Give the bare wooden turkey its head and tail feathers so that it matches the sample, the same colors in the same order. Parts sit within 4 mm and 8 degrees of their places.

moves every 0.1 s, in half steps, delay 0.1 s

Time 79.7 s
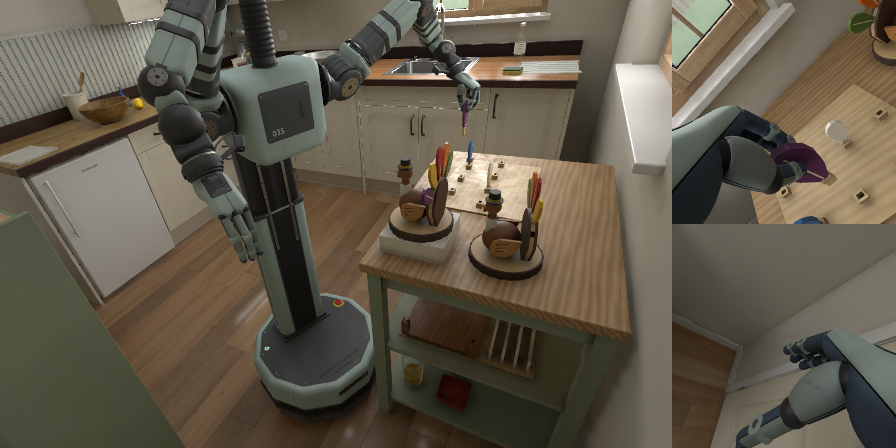C533 R449586376499600499560500420081t513490603i518589604m503590605r489590602e440495446 L598604567492599487415500552003t513471604i520455605m505455605r492465547e552519552

hold
B500500499
B500500493
B500500482
B500500468
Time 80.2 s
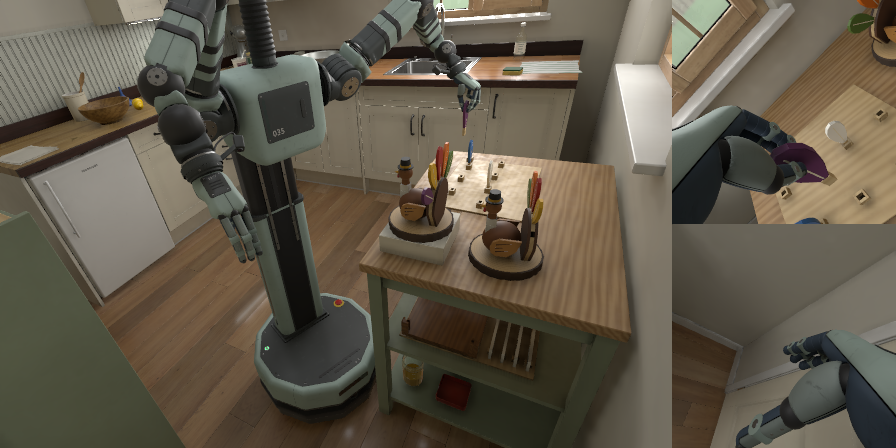C533 R448586376499600499559500419081t513490603i518589604m503590605r489590602e439495446 L599604566492599487415500553003t513471604i520455605m505455605r491464546e552519551

B501500456
B501500445
B501500437
B501500431
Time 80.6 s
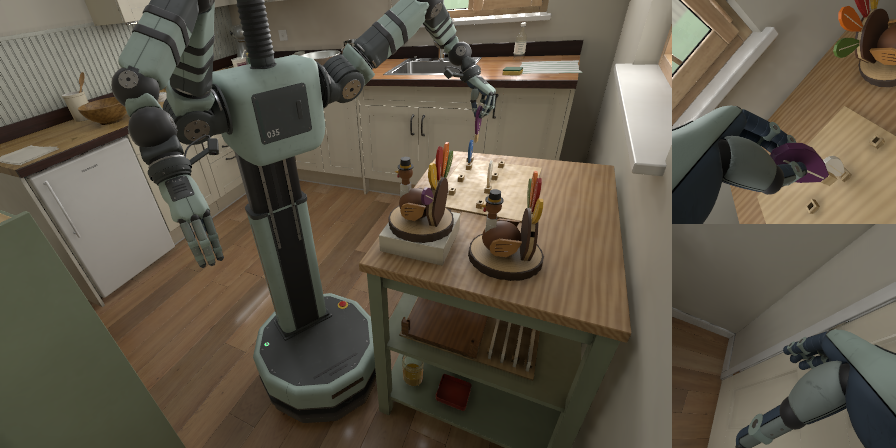C533 R431586376499600499548500412081t513490603i518589604m503590605r489590602e431495446 L605604545490599488422500563003t513471604i520455605m505455605r491464546e557519536

B501501427
B501501426
B501500428
B501500431
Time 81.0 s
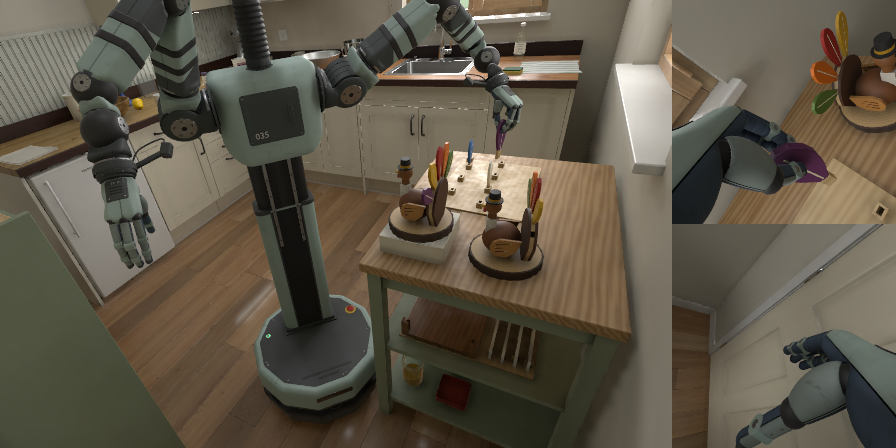C533 R402586381499600500528500404081t513490603i518589604m503590605r489590602e418495450 L608604508488599491438500578003t513471604i520455605m505455605r491464546e560519510

B500500439
B500500447
B501500458
B501500469
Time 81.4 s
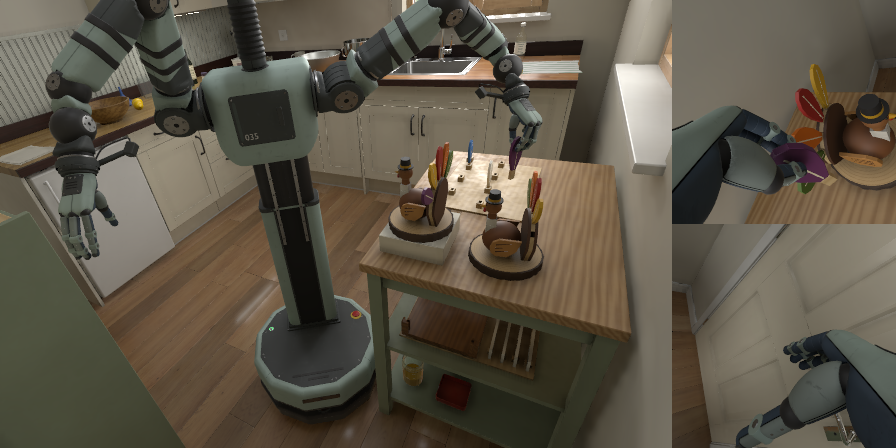C533 R378586391499600500509500400081t513490603i518589604m503590605r489590602e406495455 L605604476486599493454500589003t513471604i520455605m505455605r491464546e557519487

B500500482
hold
Lt502486495i498508497
hold
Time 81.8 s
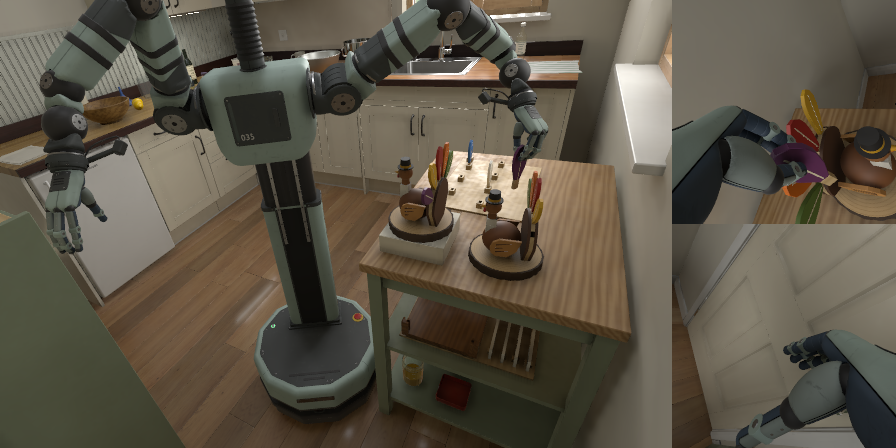C533 R371586395499600500503500400081t513490603i518589604m503590605r489590602e403495457 L602604466486599494460500592003t513471604i520455605m505455605r491464546e556519480

hold
hold
L497470499
L496440495501498497500
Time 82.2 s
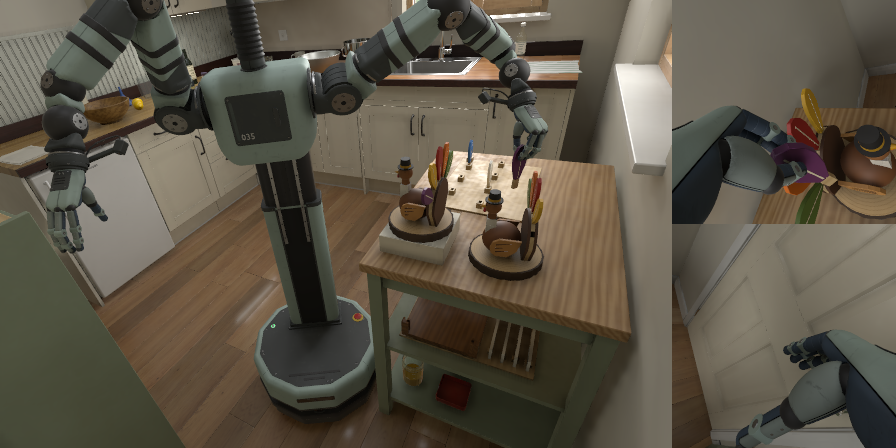C533 R371586395499600500503500400081t513490603i518589604m503590605r489590602e403495457 L602603466485599494460500592003t513471604i520455606m505455605r491464546e555518480

L491418482506492494500
L490412465511486490500
L486426450515482484500
L485448440519480481500
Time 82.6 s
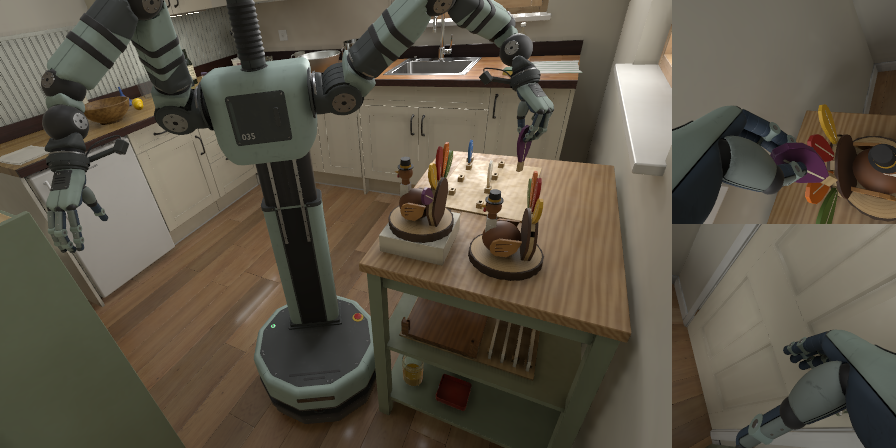C533 R371586395499600500503500400081t513490603i518589604m503590605r489590602e403495457 L602588462490599498454498589003t513470604i520455606m505455605r491464546e546509473

L485470435521480482500
L488484436521478482500
L489496438519478481500
L487502439519478481500
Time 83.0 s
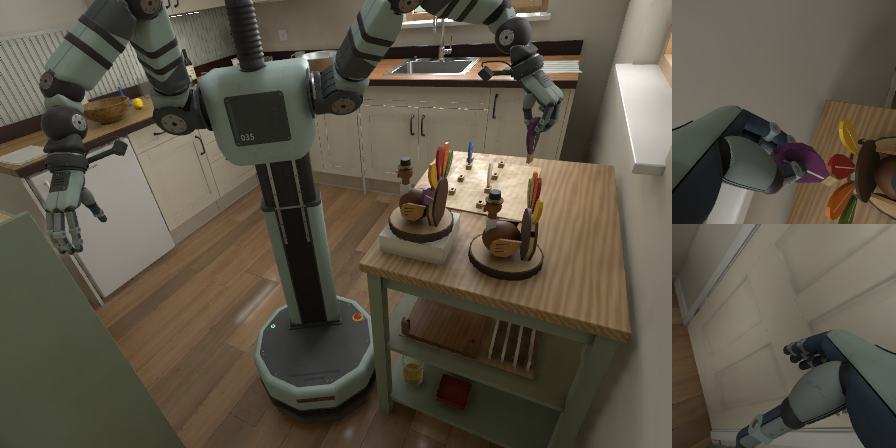C533 R371586395499600500503500400081t513490603i518589604m503590605r489590602e403495457 L599581446505599515438491578003t513470604i520455606m505455605r491464546e522508449

L484506438519478481500
L484508436518478479500e423558428
L486510437520478480500i497509496m500506497e428564436
L488512436520478480500e437564448
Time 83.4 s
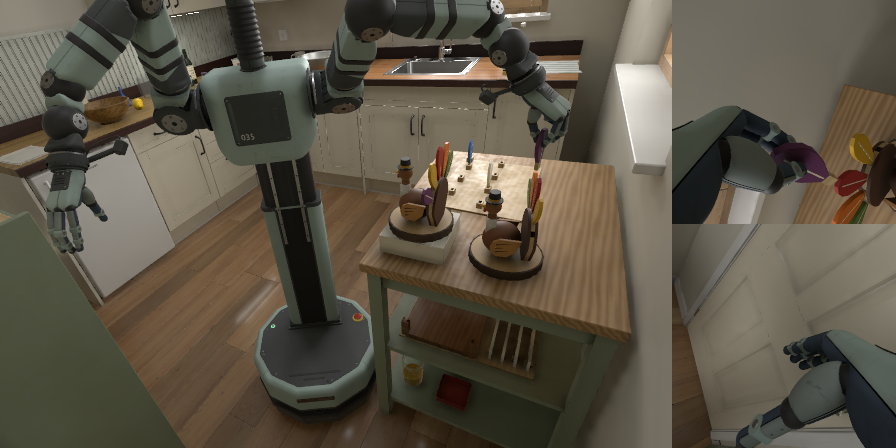C533 R371586395499600500503500400081t513490603i518589604m503590605r489590602e403495458 L597582434514595528426491567003t513470604i520455606m505455605r491464546e510516437

L488512436519478481500e447564457
L486516437519480481500e458562466
L486520437519480481500e469562473
L488526436519478481500
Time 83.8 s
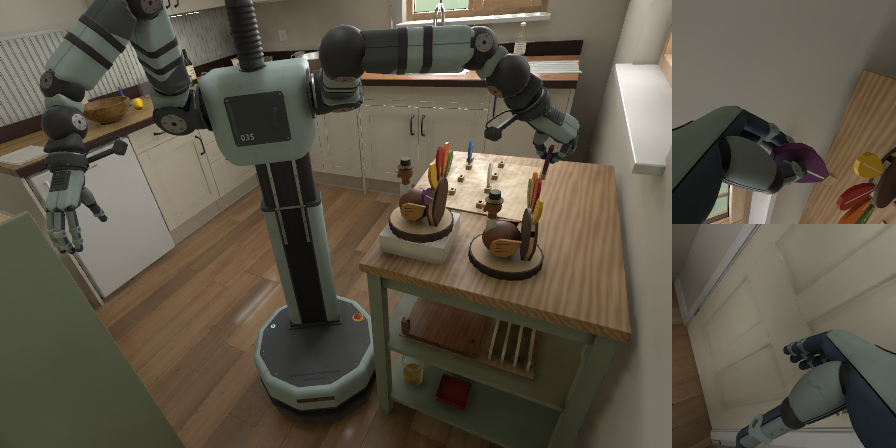C533 R371586395499600500503500400081t513490603i518589604m503590605r489590602e403495458 L594586418522585548414494551003t513471604i519455605m506455605r491464546e496533426

L488536436520478480500
L489548438519478481500
L491562452514484485500
L494574470509490490500
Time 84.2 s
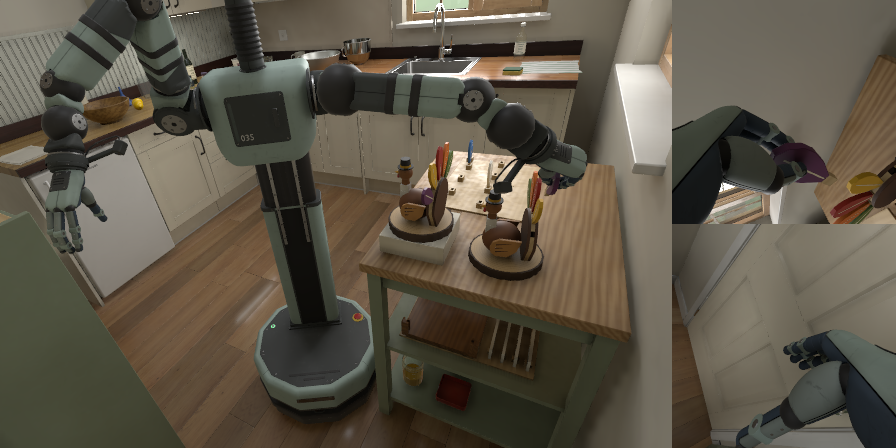C533 R370586395499600500503500400081t513490603i518589604m503590605r489590602e403495458 L592593406524575562407500537003t513471604i519455605m506455605r491464546e497543423

L497582491504494494500
L503580509501498497500
L507576525
L509568537
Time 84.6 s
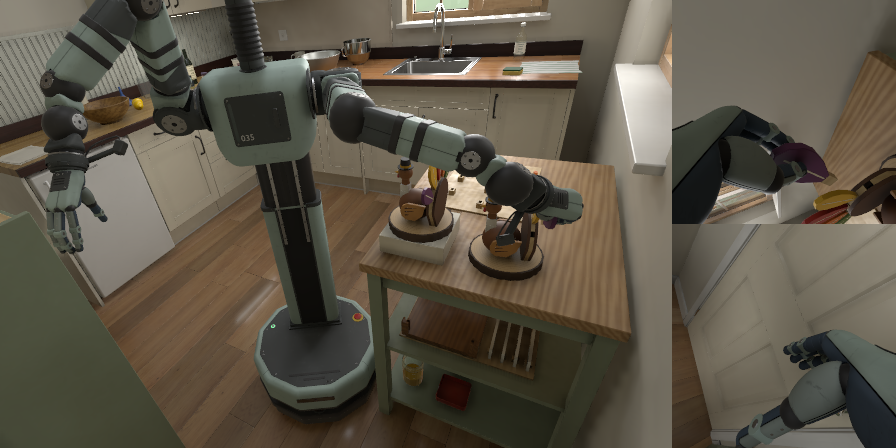C533 R371586395499600500503500400081t513490603i518589604m503590605r489590602e403495458 L592613403525571567405503532003t513471604i519455605m506455605r491464546e501557421

L513556542
L512542540
L509526531i499508497
L505514521
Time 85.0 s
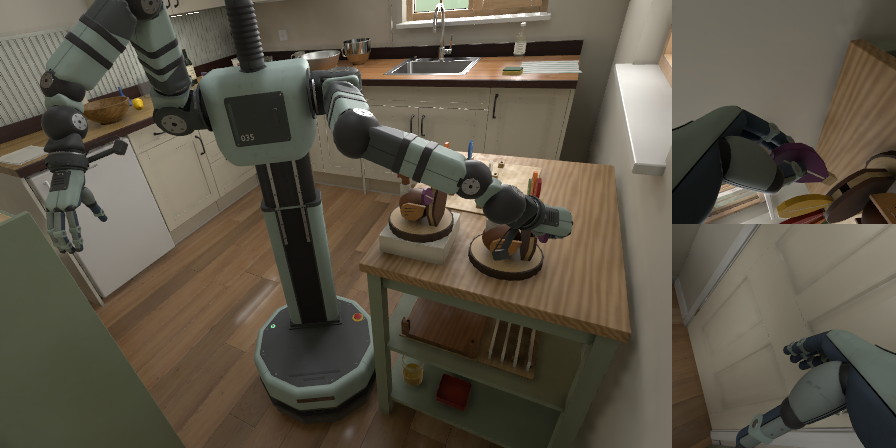C533 R371586395499600500503500400081t513490603i518589604m503590605r489590602e403495458 L595624411525571566405503532003t513471604i519455605m506455605r491464546e501562421

hold
L498500505
hold
hold
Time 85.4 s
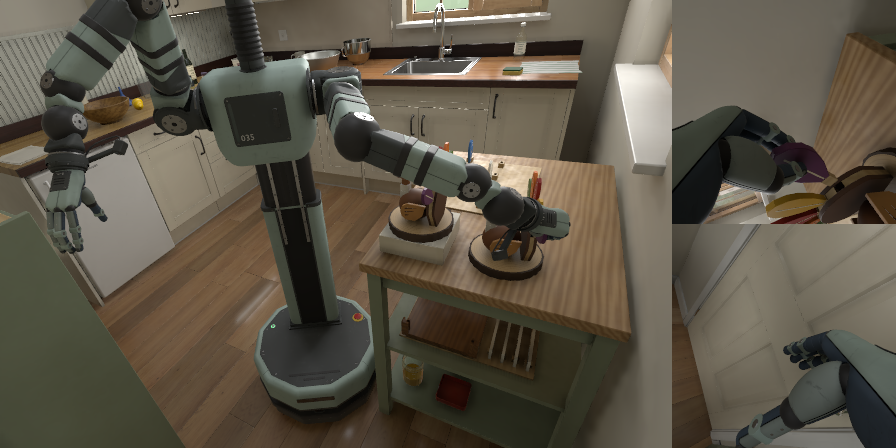C533 R371586395499600500503500400081t513490603i518589604m503590605r489590602e403495458 L596626413525571566405503532003t513470604i520455606m506455605r491464546e501563421

L499498503
L500500506
L501502510503500501500
L500504511503502501500
L500504511503502501500
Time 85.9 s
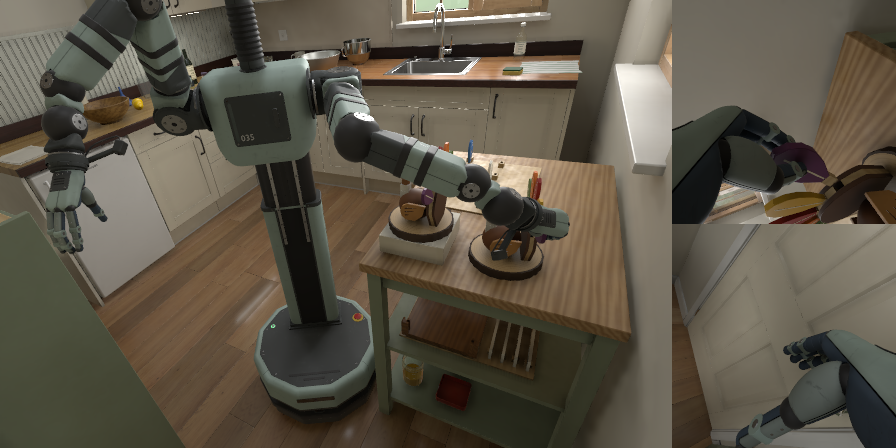C533 R371586395499600500503500400081t513490603i518589604m503590605r489590602e403495458 L596627414524570567405502532003t513470604i520455606m506455605r491464546e501564421

L500504511
L500504511
L500504511502502499500
L501504510
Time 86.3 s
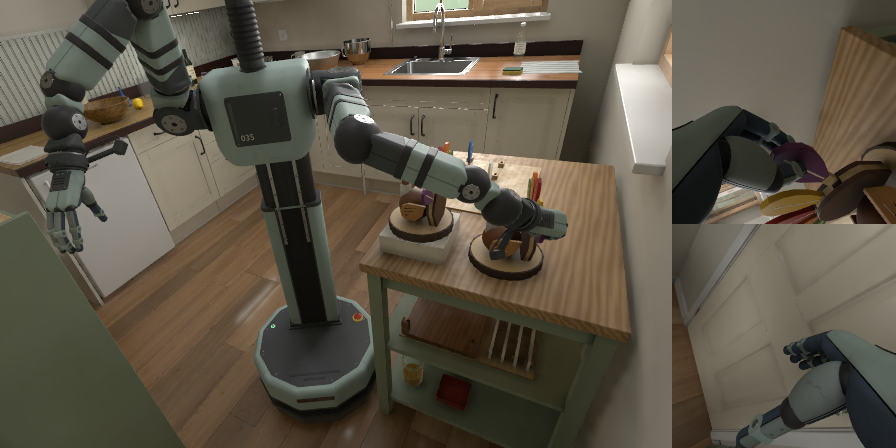C533 R371586395499600500503500400081t513490603i518589604m503590605r489590602e403495458 L596628416525570568406501533003t513470604i520455606m506455605r491464546e501565421

L501504510
L501504510
L501504510e503512501
L501504510
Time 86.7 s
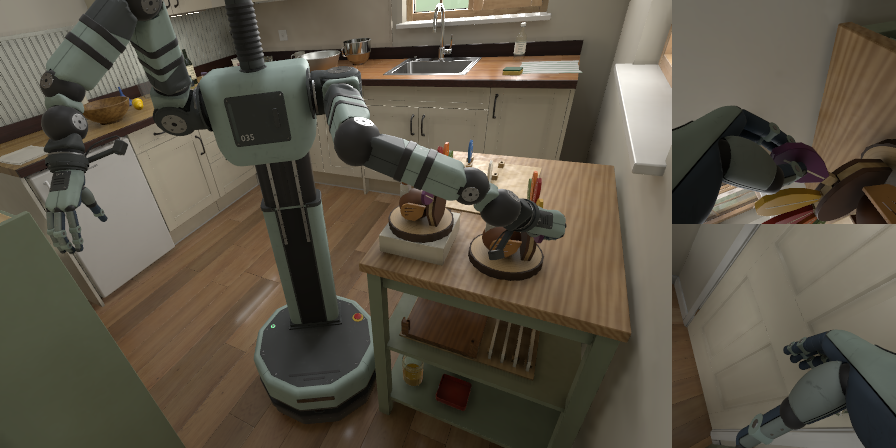C533 R371586395499600500503500400081t513490603i518589604m503590605r489590602e403495458 L597629418525569568406501534003t513470604i520455606m506455605r491464546e501566421

L501504508
L500506511
L502504512
L501504510
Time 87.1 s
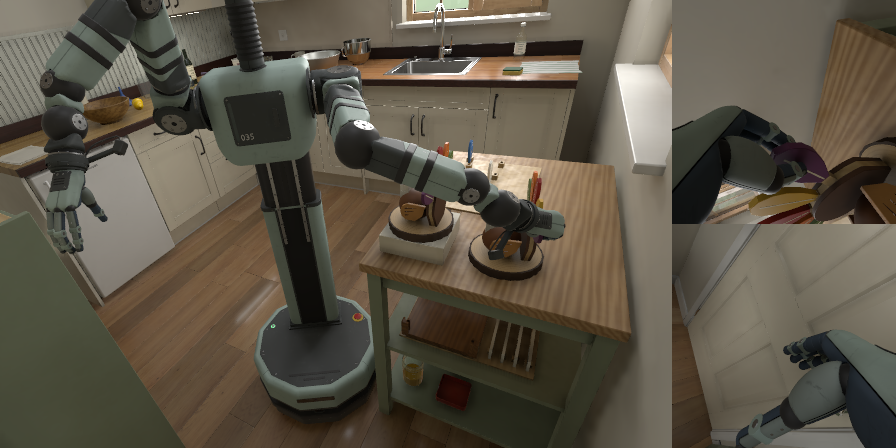C533 R371586395499600500503500400081t513490603i518589604m503590605r489590602e403494458 L597631420525569568406501534003t513470604i520455606m506455605r491464546e501568422

L501504510
L501504510
L501504510
L501504510
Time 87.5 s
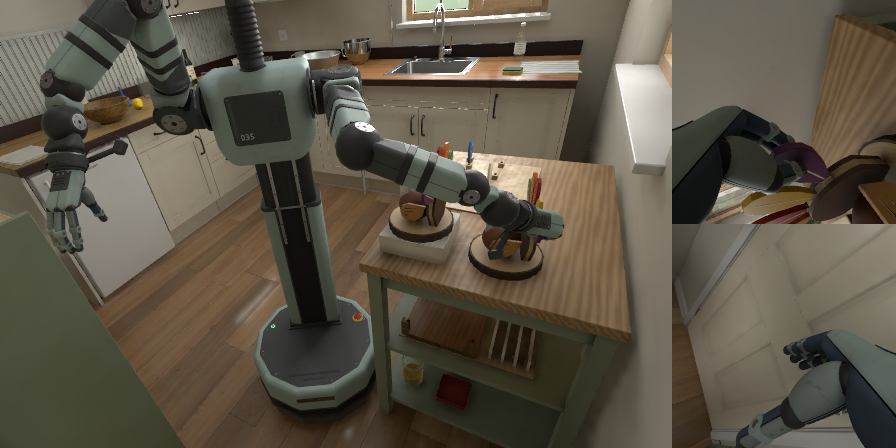C533 R371586395499600500503500400081t513490603i518589604m503590605r489590602e403494458 L598632421525569568406501534003t513470604i520455606m506455605r491464546e501569422

L501504510
L500504511
hold
L499500504
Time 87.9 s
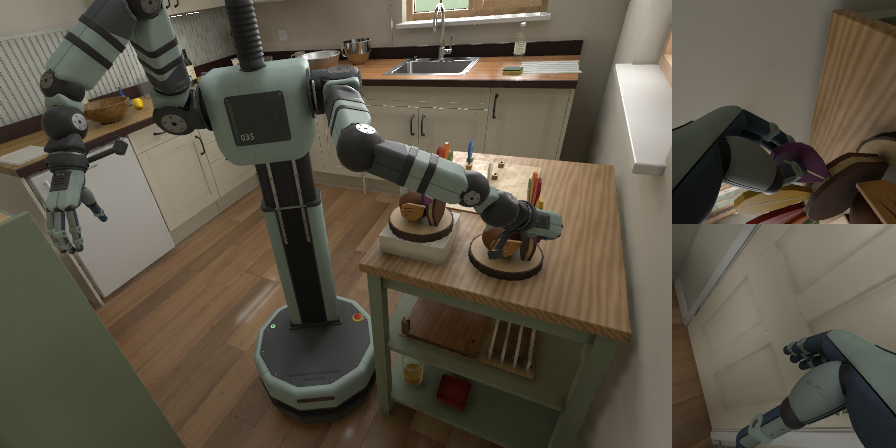C533 R371586395499600500503500400081t513490603i518589604m503590605r489590602e403494458 L599633423525569568406501534003t513470604i520455606m506455605r491464546e502569422

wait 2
Lt501490497i499506498m499505498
Lt500496499i500502499m500502499
Lt500501500i500499500m500499500
hold
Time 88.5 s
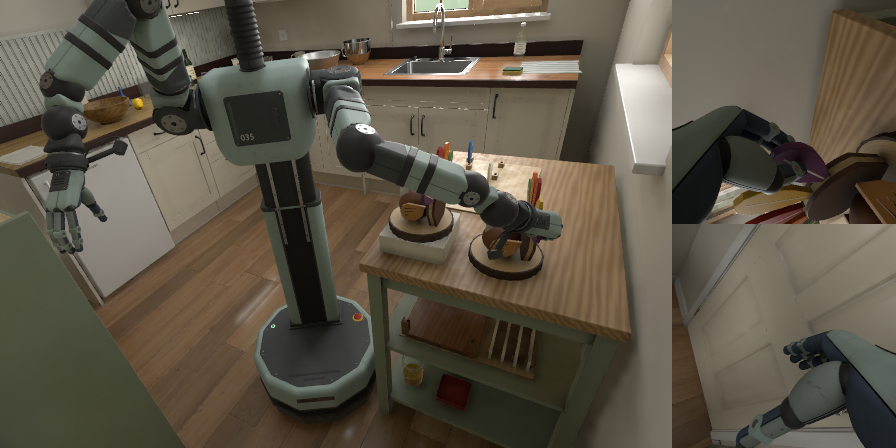C533 R370586395499600500503500400081t513490603i518589604m503590605r489590602e403494458 L599633423525569568406501534004t513471604i520455606m506454605r491464546e502569422

Lt500501500i499499500m500499500
Li500499500m500499500
Lt500503500i500497500m500497500
Lt500507500i500492500m500492500r500501503
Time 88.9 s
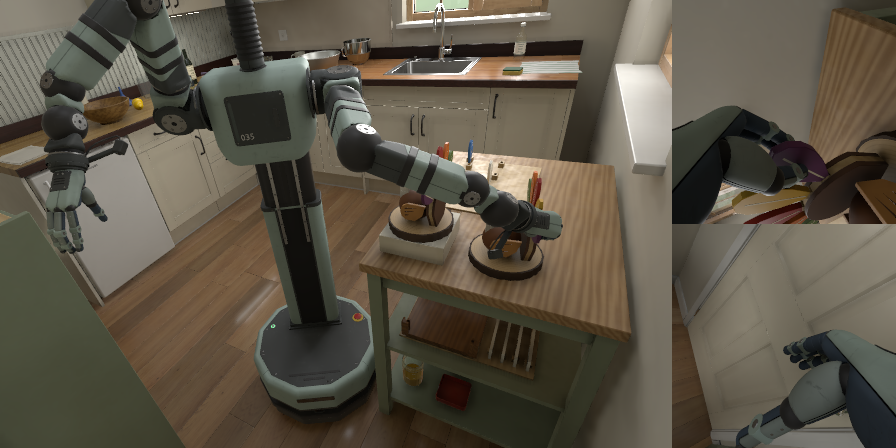C533 R371586395499600500503500400081t513490603i518589604m503590605r489590602e403494458 L599634423525569568406501534008t513473604i520453606m506453606r491464546e502570422

Lt500510500i500489500m500489500r501502505
Lt500510500i500488500m500488500r501502507
Lt500506500
Lt500502500r500500504
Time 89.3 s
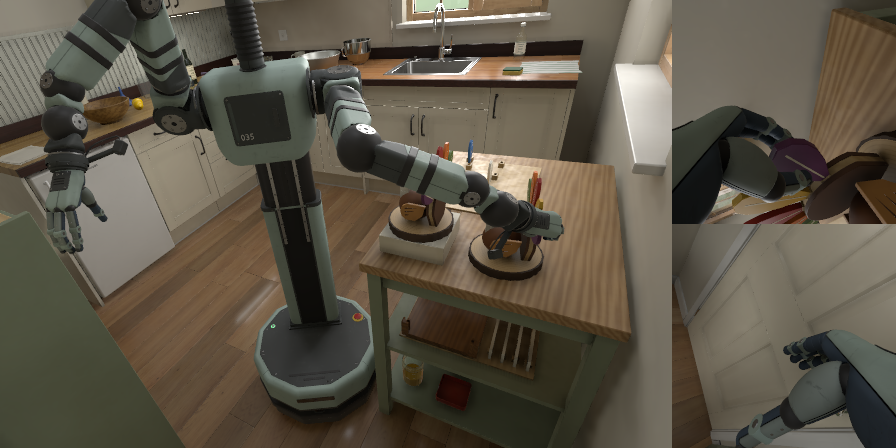C533 R371586395499600500503500400081t513490603i518589604m503590605r489590602e403494458 L599634423525569568406501534029t513482605i520441606m506441605r492466552e502570422

hold
Lm499500500
L497496499r500500501
L493484487
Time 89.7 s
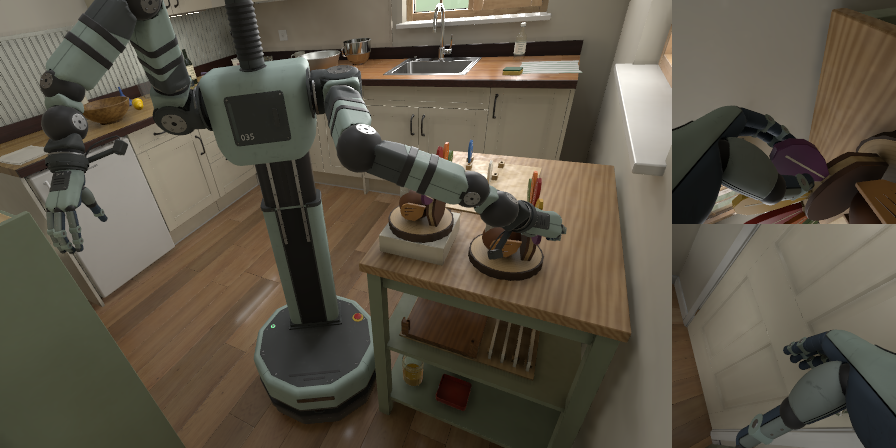C533 R371586395499600500503500400081t513490603i518589604m503590605r489590602e403494458 L599634423525569568406501534032t513483605i520439606m505438605r492466555e502570422

L488468477
L484448467
L483432466501500502500
L479420484
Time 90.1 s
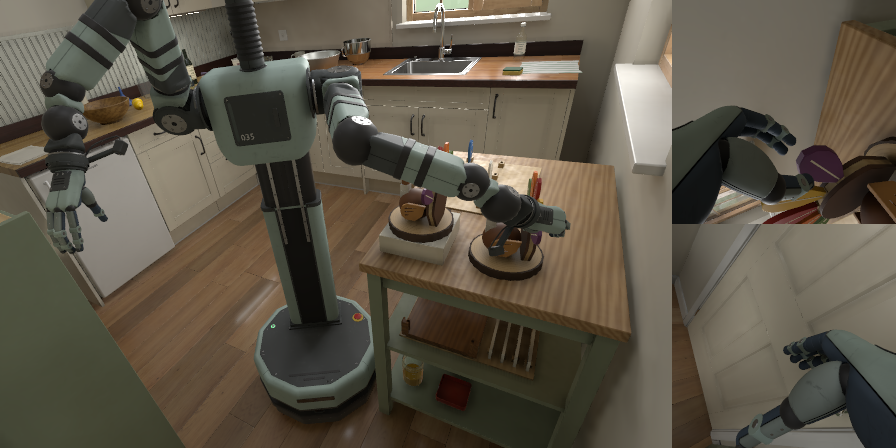C533 R371586395499600500503500400081t513490603i518589604m503590605r489590602e403494458 L596625417525569568406501534032t513483605i520439606m505439605r492466555e500565421

L475418507
L467426520e456464501
L460438525e448474502
L463458522
